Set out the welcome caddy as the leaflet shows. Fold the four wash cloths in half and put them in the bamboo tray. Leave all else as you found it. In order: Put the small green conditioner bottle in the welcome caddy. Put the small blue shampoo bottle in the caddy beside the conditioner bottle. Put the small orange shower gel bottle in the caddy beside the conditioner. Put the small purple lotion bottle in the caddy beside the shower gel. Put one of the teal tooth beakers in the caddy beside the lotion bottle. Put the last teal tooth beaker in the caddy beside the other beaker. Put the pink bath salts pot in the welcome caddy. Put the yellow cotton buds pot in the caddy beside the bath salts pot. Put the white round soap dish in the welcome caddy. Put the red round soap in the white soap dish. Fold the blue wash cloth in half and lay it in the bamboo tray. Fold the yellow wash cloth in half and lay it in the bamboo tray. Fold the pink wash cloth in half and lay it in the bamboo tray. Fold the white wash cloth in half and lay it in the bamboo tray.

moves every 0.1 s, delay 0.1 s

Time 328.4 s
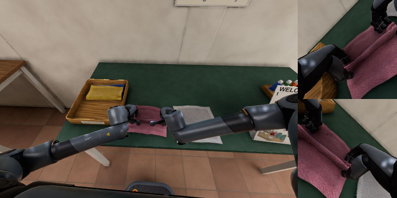C550 R522654338500600501500499600035t517522623i526574624m506573624r485574621e601564293 L477653343500600501480501402037t517480623i526427624m506427624r485426621e396600268 E504550

Rt500501500i500500501m500501500r500495500 Lt500497500i500499500m500499501r500505500
Rt500509499i500495500m500498500 Lt501489498i500504499m500501500
Rt501517497i499491499m500496499 Lt501481496i499509498m500504499
Rt502522495i499488498m500494499 Lt502477495i499512498m500505499
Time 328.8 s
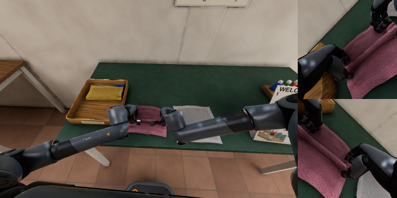C550 R522654338500600501500499600034t517523623i526574625m506574624r485570621e601564294 L477653343500600501480501402034t517477623i526427624m506426624r485430621e396600269 E504550

Rt503524493i499486497m500492498r500498500 Lt502475492i499514497m500508498r500502500
Rt501513496i499490498m500493499r500497500 Lt502484495i499511498m500508499r500503500
Ri499492498m500494499r500495500 Li499508498m500507499r500505500
R501501498500500500500t500501500i500495499m500496500r500495500 Lt500497500i500506499r500505500
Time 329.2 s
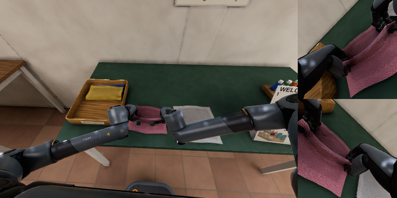C550 R522654338500600501500499600007t518542619i525564623m506567623r486566621e601564293 L477653343500600501480501402004t518457619i525437623m506434623r486434621e396600268 E504550

Ri500495499m500496500 L500501499500500500500m500504500r500504500
Rt500501500r500498500 Lt500499500r500503499
R501501499500500500500t500508498i499491498m500494499r500498500 L500500499t500496499i499507499m500504500r500503499
Rt501509497i499490497m500494498
Rt502517492i499486495m500491497r500498500 Lt501488495i499512496m500506498r500502500
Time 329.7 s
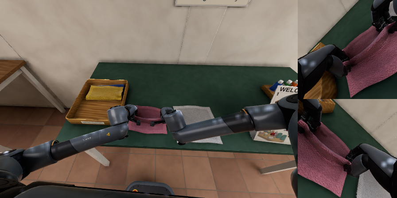C550 R522654338500600501500499600006t518542620i525563624m506565624r486562621e601565293 L477653343500600501479501402004t518458620i525438624m506437623r486439621e396600268 E504550

Rr500498500 Lt501486494i499513495m500506498r500502500
Rt502519491i499485495m500491497 Lt502482492i499515495m500507498
Ri499484495m500491497 L499500500501500499500t502481491i499516494m500507498r500502500
Rt502520491m500490497r500499500 Lt503480491i499517494
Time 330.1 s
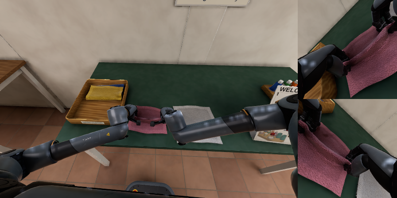C550 R522654338500600501500499600004t518543620i525563624m506564624r486560621e601565293 L477653343500600501480501402001t518456620i525438624m506439623r486441621e396600268 E504550

Ri499483494 L500501500500500500500t503480490m500507497r500502500
Rt502521490m500490496r500498500 L500501500t503480490i499518493m500508497r500502500
Ri499482494m500489496 Lt503479490
hold
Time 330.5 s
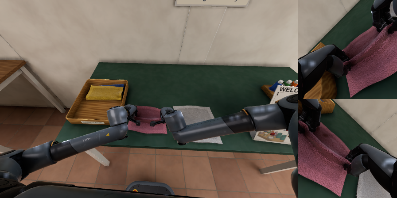C550 R522654338500600501500499600003t518543620i525563624m506564624r486559621e601564293 L477653343501600502479502402001t518456620i525438624m506440623r487443621e396600268 E504550

Rr500499500 Li498519493m500508497r500501500
Rt502522489i498482493m500489496r500499500
Lt503479489m500509497
Rr500499500 Lr500501500
Ri498481493m500489496 Lt503478489
Li498520493
Lm500509496r500501500
Li498520492
R501499499 L500498500t503477488m500509496r500501500
R501496499e499494502 L500495500i498520492
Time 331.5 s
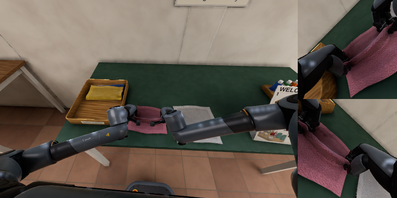C550 R522653338500600502500498600003t518543620i525562625m506563625r487557621e601564293 L477653343501600502479502402000t518456621i525439625m506440624r487445621e396600268 E504550

R500492500t503523489m500489496r500499500 L500491500
R500488500 L500488500
R500486499 L499486500
R500484500t503524488i498481492m500489495 L500484500
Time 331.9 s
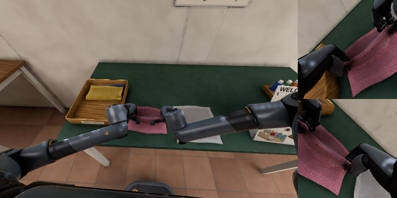C550 R522649338500600501500499600003t518543621i525562625m506562625r487556621e602561293 L477648343501600502480502402000t518456621i525439625m506441624r487446621e395599268 E504550

R500482501m500488495r500499500 L500482501
R500481501 L500481501
R499478501 L499479501
R499477501i498480492e502485500 L499477500
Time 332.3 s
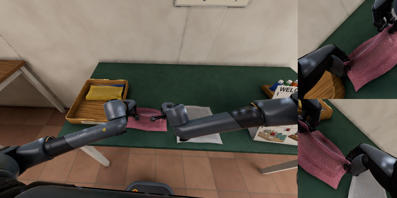C550 R522642338500600501500499600003t518543621i525562625m506562625r487555621e603558292 L477641343501600501480502402000t518456621i525439625m506441624r487446621e394597269 E504550

R499475502500499499500e502482500 L499474501
R499472504e502481499 L498472502500499501500e499495505
R498470506500498500500e502481499 L498470503e497490510
R497470506e502481498 L498470503500499500500e496488512
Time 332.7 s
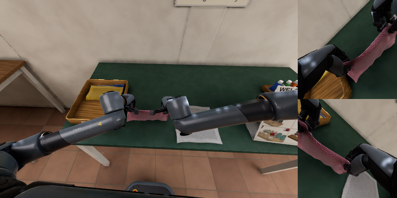C550 R521631339500600501499499600003t518543621i525562625m506562625r487555621e604551292 L476630344500600502480502402000t518456621i525439625m506441624r487446621e393595272 E504550

R497470507500499500500e501482498 L497470503500499500500e497489510
R497471506500499500500e500483498 L497471502499499500500e499491509
R494474506500498500500 L494473503500499501500
R489477505 L489477503500498501500
